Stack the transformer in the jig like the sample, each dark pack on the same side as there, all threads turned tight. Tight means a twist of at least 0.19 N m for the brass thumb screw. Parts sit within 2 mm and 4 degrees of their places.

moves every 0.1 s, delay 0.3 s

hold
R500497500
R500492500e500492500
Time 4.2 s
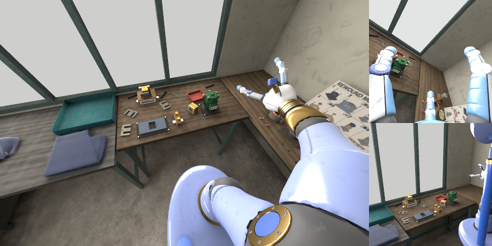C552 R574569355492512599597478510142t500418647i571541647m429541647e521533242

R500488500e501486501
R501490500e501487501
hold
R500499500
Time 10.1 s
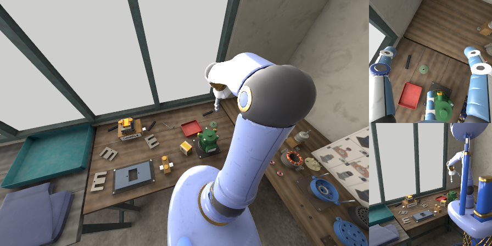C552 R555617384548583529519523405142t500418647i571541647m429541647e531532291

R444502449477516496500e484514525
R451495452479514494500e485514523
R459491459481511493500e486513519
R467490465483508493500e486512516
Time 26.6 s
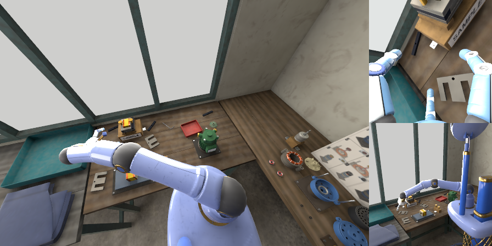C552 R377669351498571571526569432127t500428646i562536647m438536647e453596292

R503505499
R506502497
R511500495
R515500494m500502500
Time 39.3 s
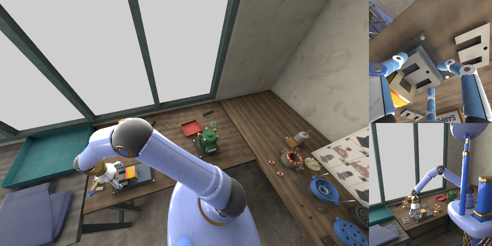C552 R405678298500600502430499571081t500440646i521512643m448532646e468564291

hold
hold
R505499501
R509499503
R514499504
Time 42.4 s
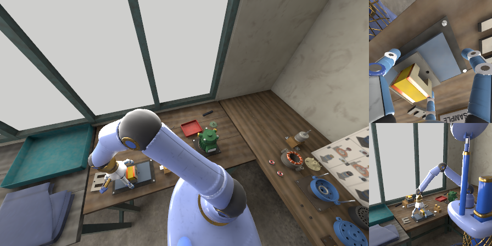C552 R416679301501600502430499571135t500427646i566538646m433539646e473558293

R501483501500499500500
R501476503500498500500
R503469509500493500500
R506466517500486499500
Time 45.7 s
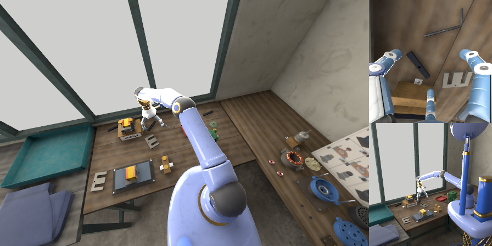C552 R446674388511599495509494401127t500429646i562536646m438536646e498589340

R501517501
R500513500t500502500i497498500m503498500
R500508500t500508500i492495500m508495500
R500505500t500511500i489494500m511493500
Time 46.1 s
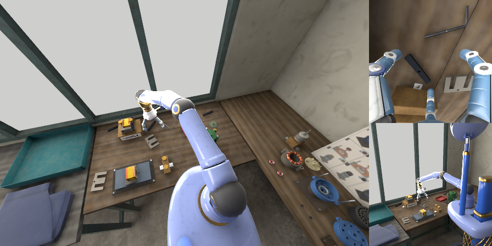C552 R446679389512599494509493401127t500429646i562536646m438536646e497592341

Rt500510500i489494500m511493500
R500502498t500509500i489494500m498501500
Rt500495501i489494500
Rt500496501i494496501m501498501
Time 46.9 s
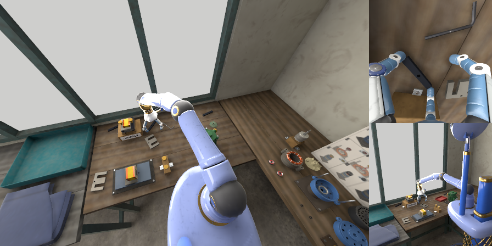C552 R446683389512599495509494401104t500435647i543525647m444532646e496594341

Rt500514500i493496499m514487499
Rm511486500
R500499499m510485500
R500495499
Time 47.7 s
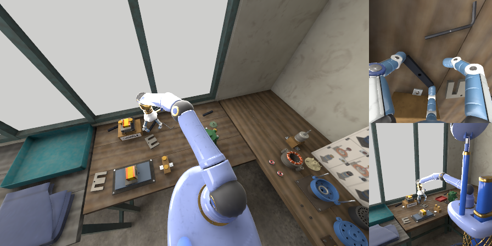C552 R446683389512599494509493401089t500437646i532519645m452533646e496594341

R500487500
Rm511482499
hold
hold
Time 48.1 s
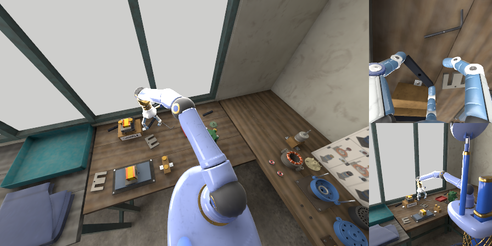C552 R446675389512599494509493401089t500437646i532519645m452532646e497589340

R500499495500499500500
R499498489500498500500t501513501m510482499
R499495479501495500500e510481498
R499494469501492500500
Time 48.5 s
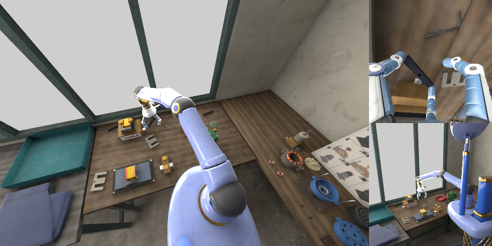C552 R446673389512599494509493401089t500437646i532519645m452532646e497589340

R499493457500490501500
R499493450499489501500
R499493445500487501500
R499493443500486500500
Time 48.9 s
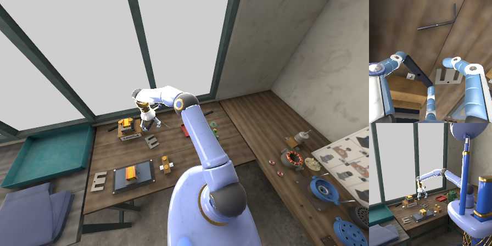C552 R446672380513599496516494401090t500436646i532519645m451531646e501582338

R499493442499486500500
R498494443499487500500
R498494442499486500500
R498495442500486500500
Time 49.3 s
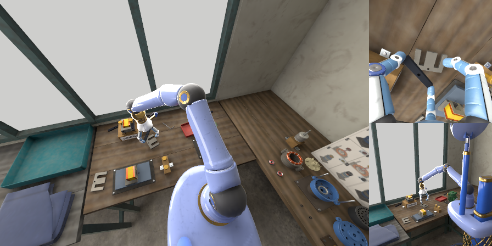C552 R445669358512599499534495406090t500436646i532519645m451530646e504568333

R499497443500487500500
R499500445499487500500e492491487
R498505452499488499500e490497491
R498511460499490499500
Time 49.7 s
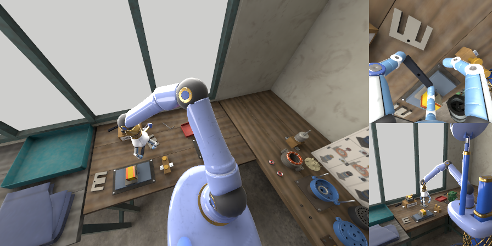C552 R444667334511599502552496415090t500436646i532519645m450530646e503559325

R499514470499493500500
R500515480499495500500
R500512489
R499508496
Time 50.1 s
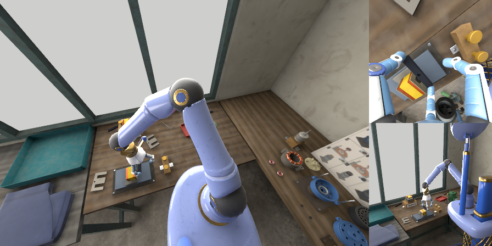C552 R443669314512599504566495425090t500436646i532519645m450530646e499556320

R500504499500500501500
hold
hold
hold
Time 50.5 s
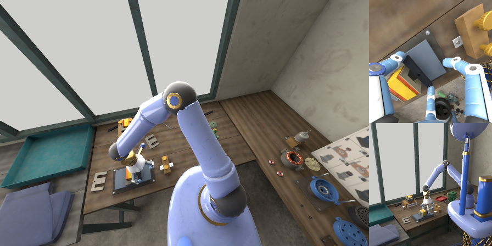C552 R442675308512599504569494428090t500436646i532519645m450530646e495558319

R499501499
R497503499
R496505498501500500500
R496506498
R497504499501500501500
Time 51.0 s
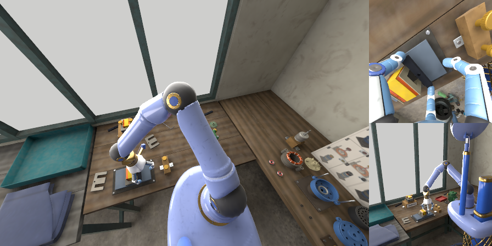C552 R442675308511599504569495428090t500436646i532519645m450530646e494558319

R498502499
R500502500
R500502500
hold
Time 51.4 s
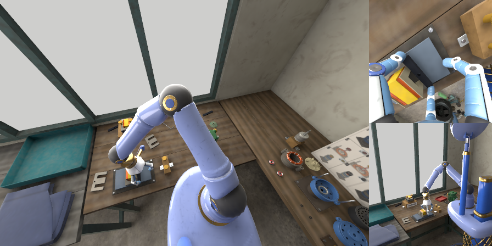C552 R441678307511599505569496428090t500436646i532519645m450530646e492560319

hold
Rt501507501m506493500
Rt500501500m500500501
Rt500499500i501501500m499500500
Rt500498500i502501500m498500500
Rt500498500i503502500m498500500
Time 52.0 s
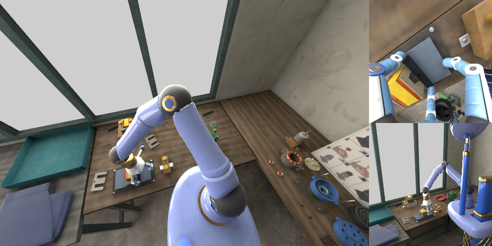C552 R440678307511599505569496428090t500436646i532519645m450531646e492560319

Rt500497500i503502500m498500500
Rt500495500i512507501m492503500
Rt500492500i521512502m488505500
Rt500491500i525514501m488505500
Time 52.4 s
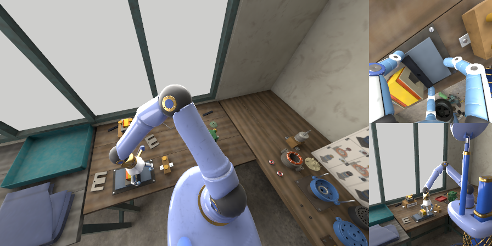C552 R440678307511599505569496428095t500434646i534520645m448532647e492560319

Rt500496500i518510500m494503500
Rt500502501m499500500
Rt500504501m503498500
Rt500503500
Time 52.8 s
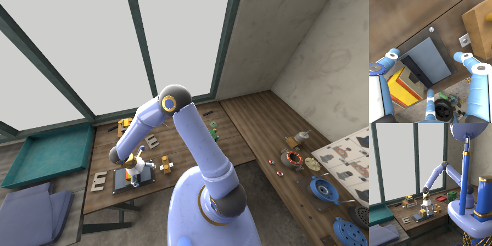C552 R440678307511599505569496428127t500424646i556532647m436537647e492560319

hold
R500498500
R500494500
R501488500500501500500
R501480501
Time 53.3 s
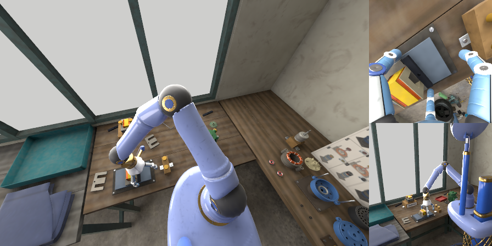C552 R440678307511599505569496428127t500428647i561535647m438536647e492560319

R500473503500505500500
R499468506501511501500
R499469510501518501500
R499474515502526501500
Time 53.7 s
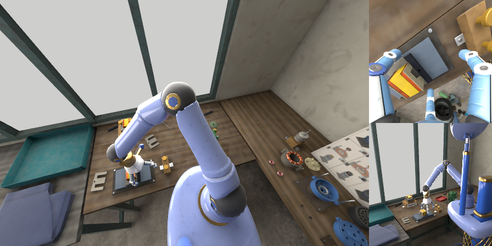C552 R440672307510599505568496427127t500428646i561535647m438536647e494557318

R498482520502534502500
R498491524503539503500
R498497526503543503500
R498500526502543503500
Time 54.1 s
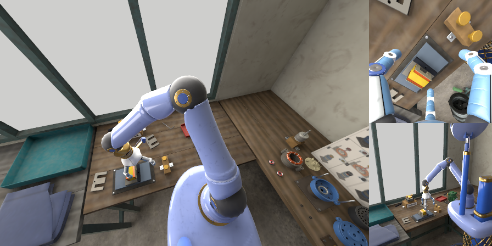C552 R440660312509599504542500409127t500428646i561535647m438536647e500551314

R497502526502544503500
R498504526502544503500
R498505526502544503500
R498506526502543502500
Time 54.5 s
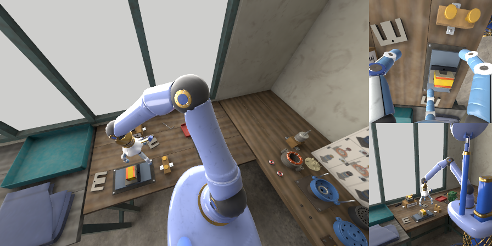C552 R439658323507600503480504402127t500428646i561535647m438536647e501549313

R498506525501544502500
R497506525501543503500
R498506526501544503500
R498507526501544502500
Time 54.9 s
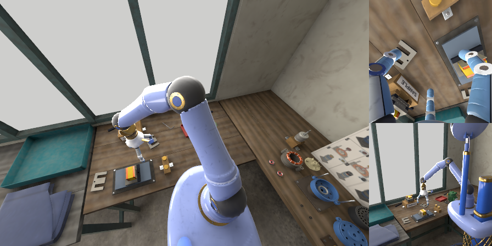C552 R438660333505600502430505429127t500428646i561535647m438536647e499550313

R498511525500542501500
R498516523500538502500
R499520520500533502500
R499521515500525501500
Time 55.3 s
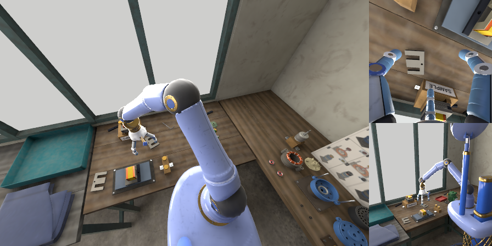C552 R438664345502600500400502493127t500428646i561535647m438536647e496553315

R499518510500517501500
R499514506501510501500
R500508502
R500504500500501500500
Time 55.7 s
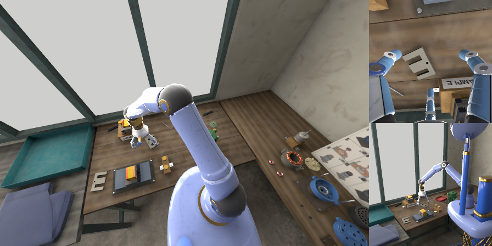C552 R437672353501600499407501537127t500428646i561535647m438536647e492559318

hold
hold
hold
hold
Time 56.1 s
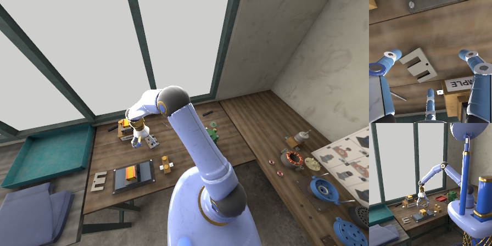C552 R437676354500600500410500543127t500428646i561535647m438536647e490561319

R500506500
R501512500
R501517500501501500500
R501519500t500502500i497498500m502499500
R500515500t500508500i492496500m507496500
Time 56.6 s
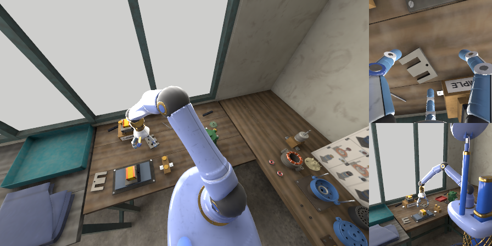C552 R437677354500600500409500542127t500428646i561535647m438536647e490562319

R500509500t500511500i489494500m510494500
Rt500510500i489494500m510494500
Rt500507500i489494500m510494500
Rt500497500i489494500m499500500
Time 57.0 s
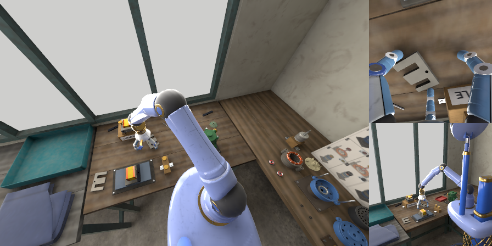C552 R437684354500600501410500543117t500433646i557533646m443533647e488566321

Ri499499500m502498500
R500500500t500504501i494496500m510493501
Rt500513501i487492499m520488500
Rt500518501i481489497m525485499
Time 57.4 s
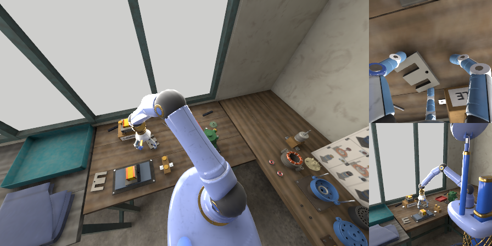C552 R437684354500600501410500543102t500437646i545526646m446532646e487566321

hold
Rt500524498i485492496m526479496
Ri491495497m524477495
R499499500m522476495
